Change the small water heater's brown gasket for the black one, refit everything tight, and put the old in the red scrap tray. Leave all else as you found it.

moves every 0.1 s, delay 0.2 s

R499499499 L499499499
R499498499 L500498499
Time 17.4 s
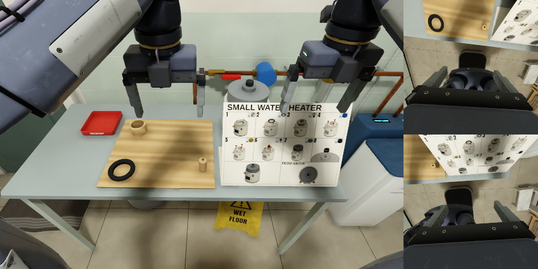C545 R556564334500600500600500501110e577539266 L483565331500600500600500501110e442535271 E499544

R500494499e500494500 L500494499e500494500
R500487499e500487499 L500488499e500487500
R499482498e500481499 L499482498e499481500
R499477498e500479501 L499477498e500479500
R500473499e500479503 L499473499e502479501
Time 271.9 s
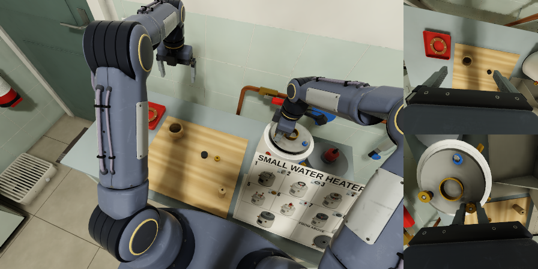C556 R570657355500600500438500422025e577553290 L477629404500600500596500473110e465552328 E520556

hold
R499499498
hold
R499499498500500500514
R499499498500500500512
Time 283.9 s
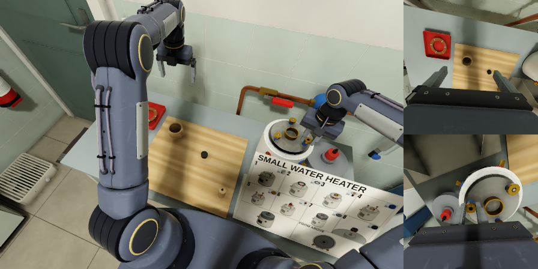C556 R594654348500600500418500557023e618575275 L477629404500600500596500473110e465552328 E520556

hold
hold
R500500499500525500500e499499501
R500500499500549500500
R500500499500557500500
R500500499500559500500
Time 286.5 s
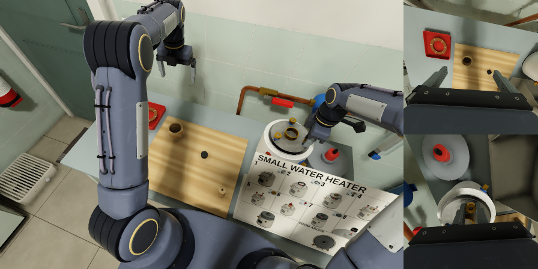C556 R595656347500600500445500417023e593554281 L477629404500600500596500473110e465552328 E520556

R499500499500502500500
hold
hold
R500499499500496500500e505503500
R500499499500476500500
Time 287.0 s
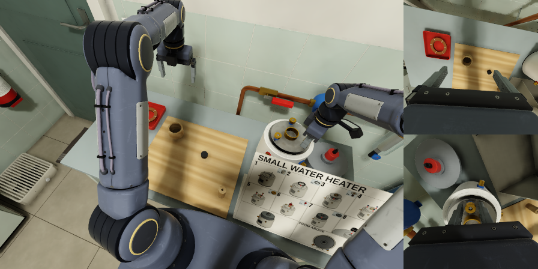C556 R594656347500600500429500429036e591553282 L477629404500600500596500473110e465552328 E520556

R500500499500455500500
R500500499500446500500
R500499499500442500500
R500499499500442500500e516509496
R500499499500444500500
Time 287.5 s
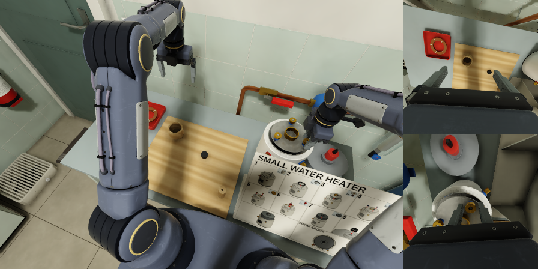C556 R594656347500600500501500400036e596556281 L477629404500600500596500473110e465552328 E520556

R500500499500445500500
R499500499500443501500
R500500498500443500500
R500499499500444500500e514511498
R499499499500443500500
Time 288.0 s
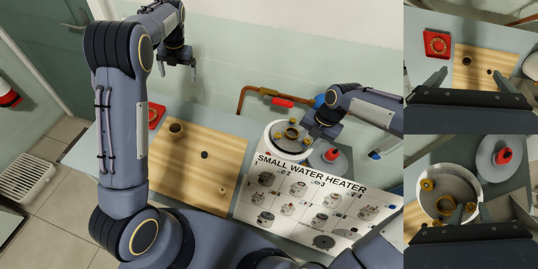C556 R595656347500600500587500451036e603560279 L477629404500600500596500473110e465552328 E520556

R500499499500443500500
R500500499500443500500
R500500499500443500500e512513499
R500499499500444500500
R499499499500443500500
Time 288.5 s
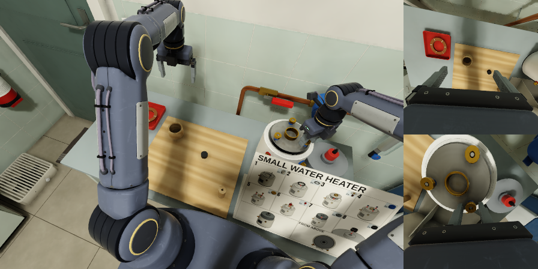C556 R595656347500600500584500554036e610566277 L477629404500600500596500473110e465552328 E520556

R499499499500443500500
R500500499500443500500e511514499
R500500499501443500500
R500500499501442500500
R499499499500444500500
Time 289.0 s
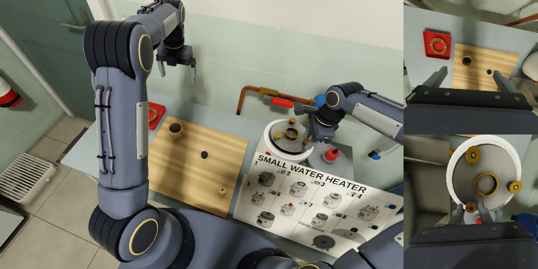C556 R595656347500600500493500600036e615572276 L477629404500600500596500473110e465552328 E520556

R499499499500448500475e508513501
R500499499500467500500
hold
hold
hold
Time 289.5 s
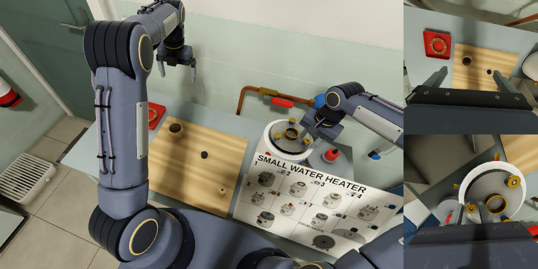C556 R594656347500600500429500570036e618576276 L477629404500600500596500473110e464552328 E520556

hold
R500499499
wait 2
R500499499500524500500
R500499499500549499500
R500499499500558499500e492490502
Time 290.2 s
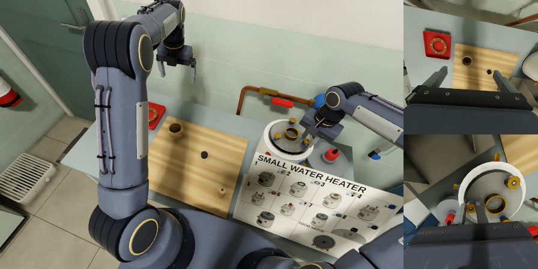C556 R594656348499600500440500580023e618575276 L477629404500600500596500473110e465552328 E520556

R500499499500560500500
R500499498500559500500
R500499498500558500500
R500499498500559500500e491491503
R500499498500560500500
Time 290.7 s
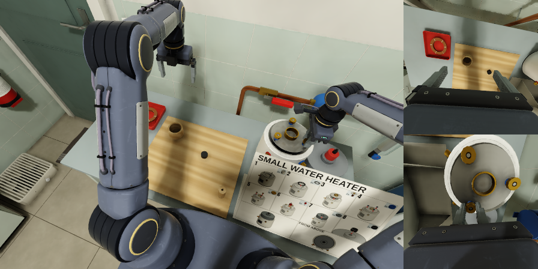C556 R594656348500600500543500590023e613568276 L477629404500600500596500473110e465552328 E520556

R500499498500558500500
R500499498499558500500
R500499498499558500500e490493504
R500499498500560500500
R500499498500559500500
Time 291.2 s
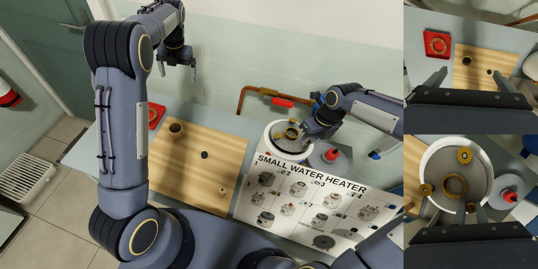C556 R595656348500600500599500511023e608563277 L477629404500600500596500473110e465552328 E520556

R500499498500558500500
R500499498500559500500e489494505
R499499498500558500500
R499499498500558500500
R499499498500560500500
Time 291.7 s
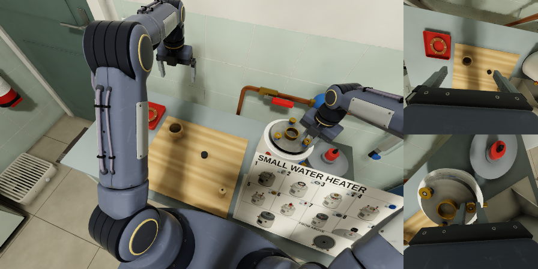C556 R595656348500600500545500411023e600558279 L477629403500600500596500473110e465552328 E520556

R499499498500558500500
R499499498500560500500e488495505
R499499498500559500500
R499499499500555500514
R499499499500533500513
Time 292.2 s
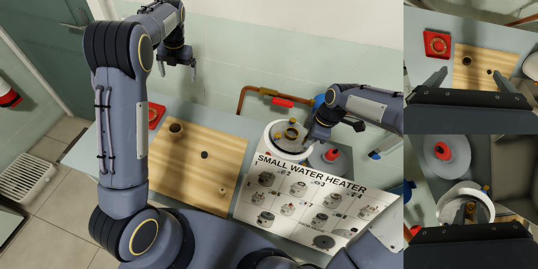C556 R595656347500600500448500415023e594555281 L477629404500600500596500473110e465552328 E520556

R500499499500513500500
hold
hold
hold
R499500499500496500500
R499500499500476500500
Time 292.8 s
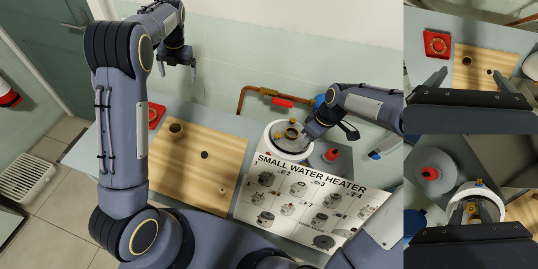C556 R595656348500600500418500443036e590553283 L477629404500600500596500473110e465552328 E520556

R500499499500454500500
R500499498500444500500e516508496
R500499499500444500500
R500500499500445500500
R500500499500443501500
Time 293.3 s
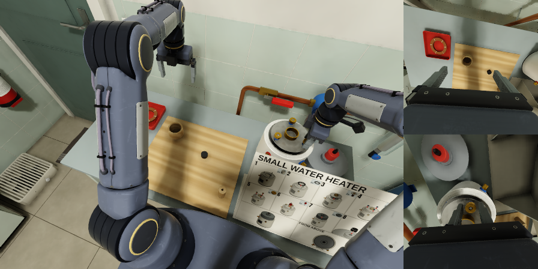C556 R594656347500600500463500407036e594555281 L477629404500600500596500473110e465552328 E520556

R500499499500443501500
R500499499500443500500e515510498
R499499499500444500500
R500500499500443500500
R500500499500444500500
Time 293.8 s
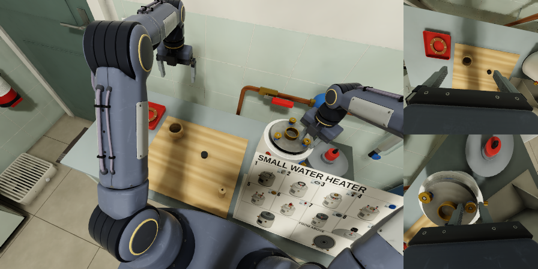C556 R595656348500600500563500422036e602559279 L477629404500600500596500473110e465552328 E520556

R500499499500444500500
R499499499500444500500e513512498
R499500499500443500500
R500500499500444500500
R500499499500444500500
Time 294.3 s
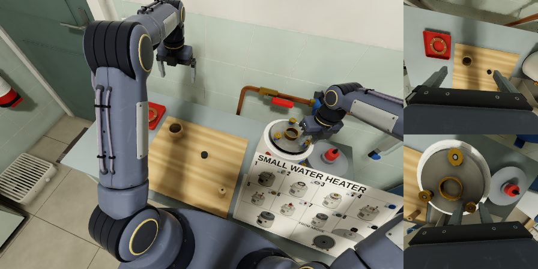C556 R594656348500600500596500529036e609565278 L477629404500600500596500473110e465552328 E520556

R500499499500443500500e511513498
R499499499501444500500
R500500499500444500500
R499500499500443500500
R499499499500442500500e510514500
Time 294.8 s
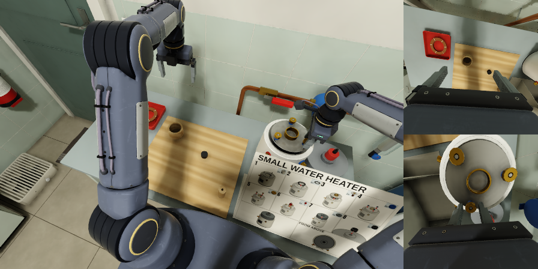C556 R594656348500600500532500595036e614569276 L477629404500600500596500473110e465552328 E520556

R500499499500448500475
R500500499500468500500
hold
hold
hold
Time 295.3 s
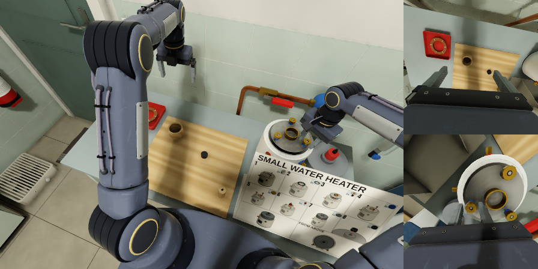C556 R595656348500600500443500582036e617575276 L477629404500600500596500473110e464552328 E520556

R500499498500500500500
hold
hold
R500499499500525500500
R500499499500549500500
R500499499500558500500e493491502
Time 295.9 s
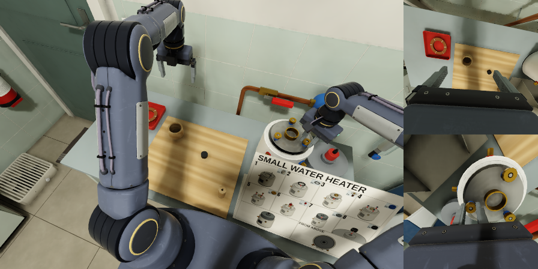C556 R594656347500600500442500582023e618575276 L477629403500600500596500473110e465552328 E520556

R500499498500559500500
R500499498500560500500
R500499498500558500500
R500499498500559500500e491492503
R500499498500559500500
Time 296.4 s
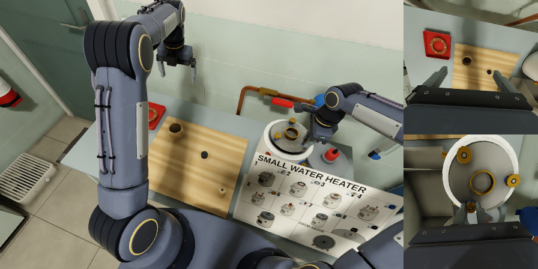C556 R594656348500600500540500592023e613569276 L477629404500600500596500473110e465552328 E520556

R500499498500560500500
R500499498500560500500
R500499498500559500500e489492505
R500499498500559500500
R500499498500558500500
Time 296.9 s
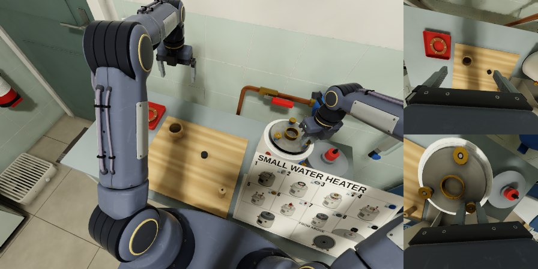C556 R594656348500600500600500505023e607563278 L477629404500600500596500473110e465552328 E520556

R500499498500560500500
R500499498500560500500e489494505
R500499498500558500500
R500499498500558500500
R500499498500559500500
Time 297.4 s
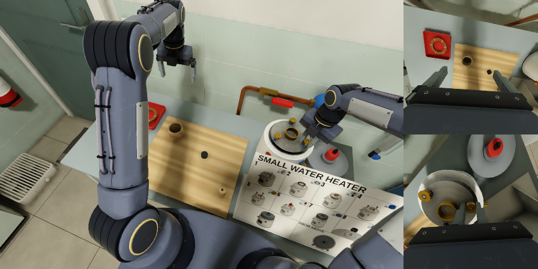C556 R595657347500600500548500412023e601558279 L477629403500600500596500473110e465552328 E520556

R500499498500559500500
R500499498500559500500e488496505
R500499498500559500500
R500499498500555500515
R500499498500534500513
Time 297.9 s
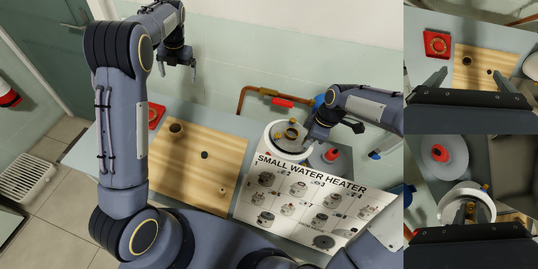C556 R595657347500600500443500418023e593554282 L477629403500600500596500473110e465552328 E520556

R500499498500513500500
hold
hold
hold
R499500500500495500500
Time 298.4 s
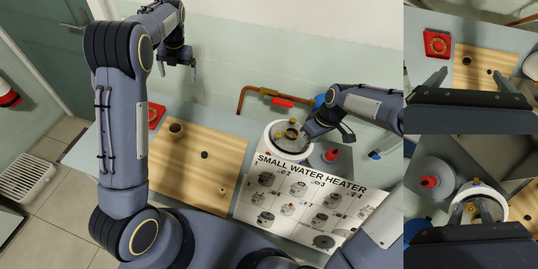C556 R595656347500600500409500458036e589553283 L477629404500600500596500473110e465552328 E520556

R499499500500476500500
R500499499500455500500
R501499498500444500500e517508496
R500500498500443500500
R500500499500444500500
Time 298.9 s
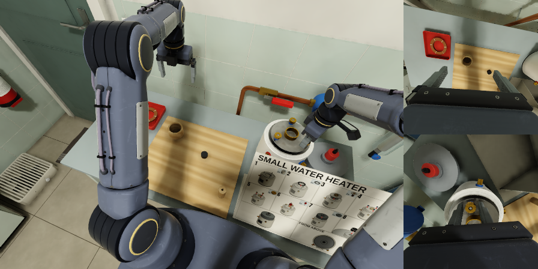C556 R595656347500600500438500422036e593554282 L477629404500600500596500473110e465552328 E520556

R499499499500444500500
R500499499500443500500
R500500499500442500500e516511498
R500500499500443500500
R500499499500445500500
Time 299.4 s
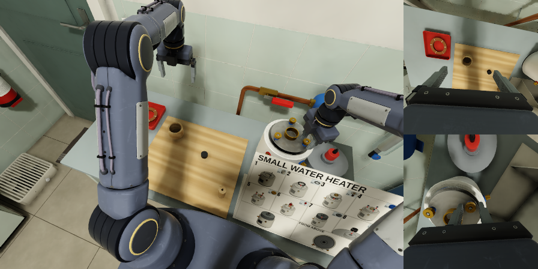C556 R595656347500600500528500404036e599557280 L477629404500600500596500473110e465552328 E520556

R499499499500444500500
R499499499500442500500
R500500499500443500500e513513499
R500500499500443500500
R500500499500444500500
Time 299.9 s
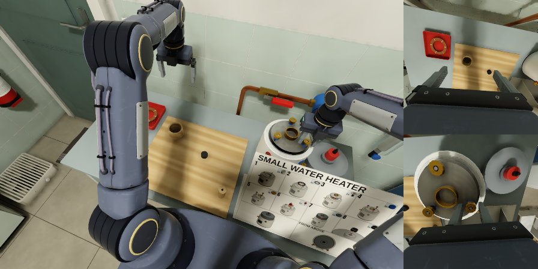C556 R594656347500600500598500479036e605562278 L477629404500600500596500473110e465552328 E520556

R499499499500444500500
R499499499500443500500e511513500
R500499499500443500500
R500499499500443500500
R500500499500443500500e510513500
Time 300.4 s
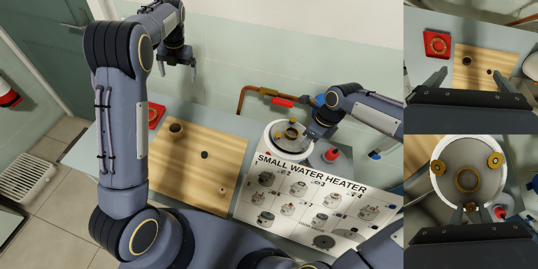C556 R594656347500600500565500576036e612567277 L477629404500600500596500473110e465552328 E520556

R500500499500443500500
R500499499501447500475
R499499499501467500500
R499499499500489500500
hold
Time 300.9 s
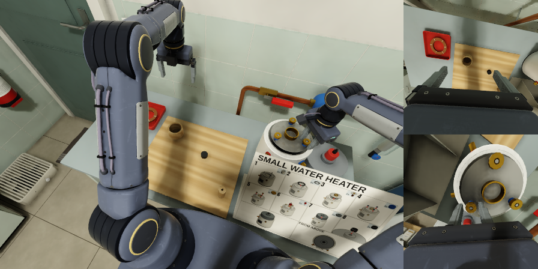C556 R594656348500600500466500594036e617573276 L477629404500600500596500473110e464552328 E520556

hold
hold
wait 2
R500499499500525499500e498499502
R500500498500549499500
R500500498500559500500
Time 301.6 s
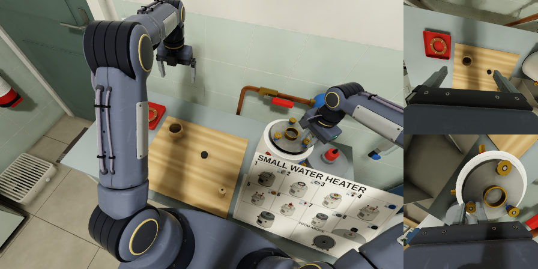C556 R594656348500600500457500590023e617574276 L477629404500600500596500473110e465552328 E520556

R500500498500560500500
R500500498500558500500
R500500498500559500500e491492504
R500500498500559500500
R500500498500558500500
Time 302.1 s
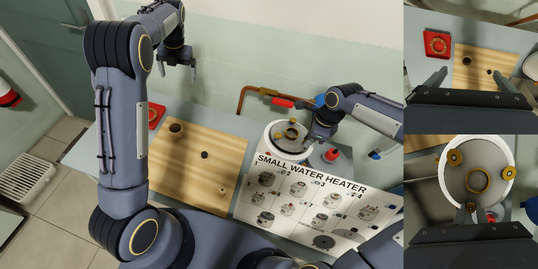C556 R594656348500600500555500583023e612568277 L477629404500600500596500473110e465552328 E520556

R500500498500558500500
R500500498500559500500e490493505
R500500498500559500500
R500500498500559500500
R500500498500559500500
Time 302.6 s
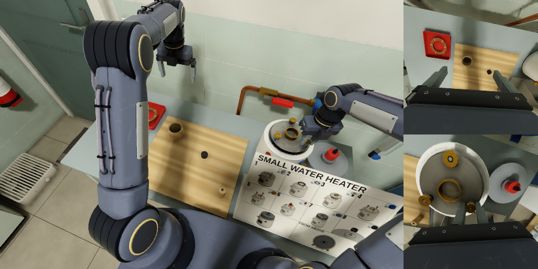C556 R595657348500600500599500487023e607562278 L477629404500600500596500473110e465552328 E520556

R500499498500559500500
R500499498500560500500e489495505
R500499498500560500500
R500499498500559500500
R500499498500558500500
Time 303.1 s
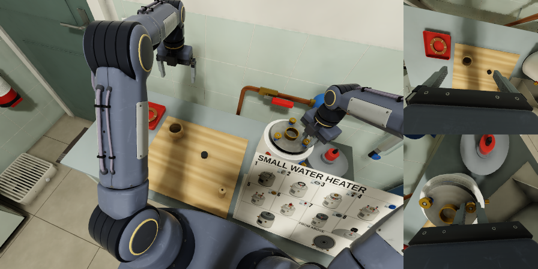C556 R595657347500600500533500406023e600558280 L477629403500600500596500473110e465552328 E520556

R500500498500559500500
R500500498500560500500e487496505
R500499498500559500500
R500499498500556500500
R500499499500535500500
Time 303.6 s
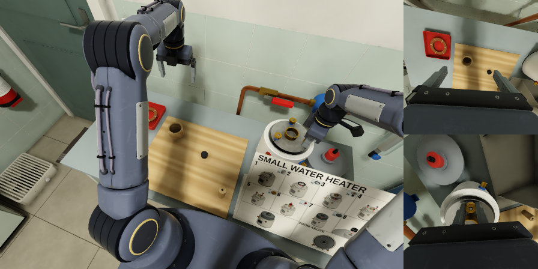C556 R595656348500600500431500428023e592554282 L477629404500600500596500473110e465552328 E520556

hold
hold
hold
R500499499500502500514
R500499499500502500512
hold
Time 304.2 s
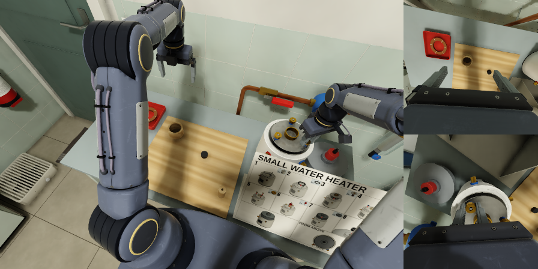C556 R595656347500600500404500472024e588552283 L477629404500600500596500473110e465552328 E520556

hold
hold
hold
R499494499
R499485499
R499477500500489500500
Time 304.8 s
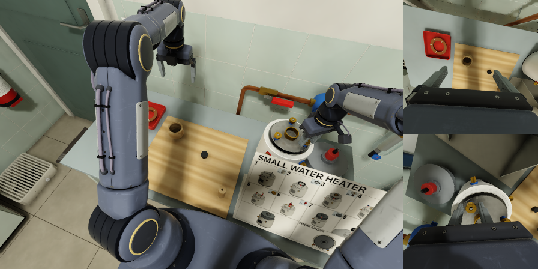C556 R595656348500600500404500473036e588552283 L477629404500600500596500473110e465552328 E520556

R499473501500469500500
R499471504500455500500
R498473508500452500500e510502496
R497475514500451500500e510506503
R496478519500449500500e507510509
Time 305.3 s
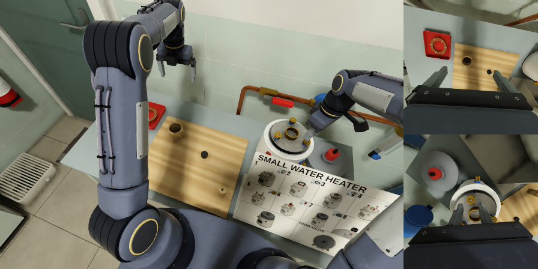C556 R594643349500600500427500432036e590550279 L477629404500600500596500473110e465552328 E520556

R494484523500450500500e504514516
R493490526500450500500e503518521
R493497527500450500500e502521524
R493504526500450500500e502524525
R494511524500450500500
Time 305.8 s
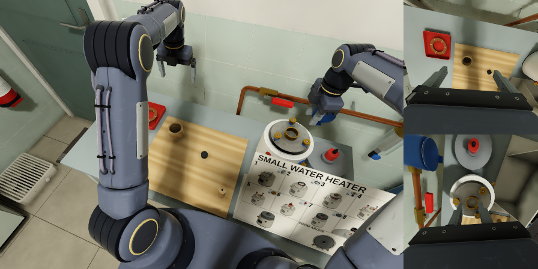C556 R592635360500600500504500400036e592555284 L477629404500600500596500473110e465552328 E520556

R495518520500450500500
R497522513500457500500
R498522505501472500500
R499516501501486500500
hold
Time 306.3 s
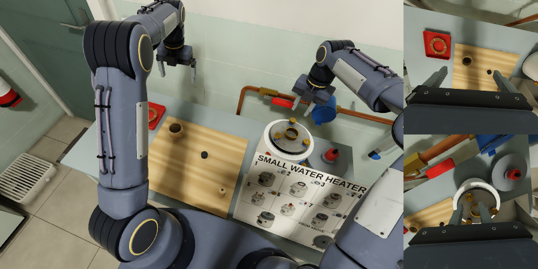C556 R589642372500600499581499441036e593568295 L477629403500600500596500473110e465552328 E520556

R500502499
hold
R500499498
R500504498
R499514498
R499521499
